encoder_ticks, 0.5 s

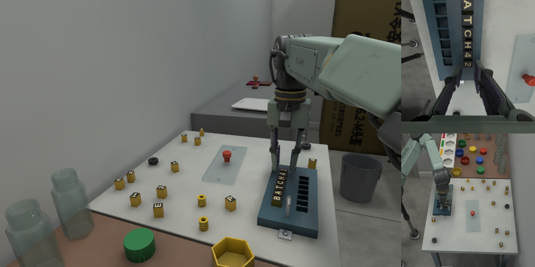R joints -87 109 66 135 60 92 -159, 520 64 50, 1 0 -100, 96 28 0, 26. Torso joints 476. Base. Camera 319 585 332, 62 -70 -36, -76 -65 -5
1061,3291,2804,3585,2732,3090,235,26,476,0,0,2048

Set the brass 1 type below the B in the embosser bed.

1096,3211,2757,3491,2767,3227,663,32,476,0,0,2048
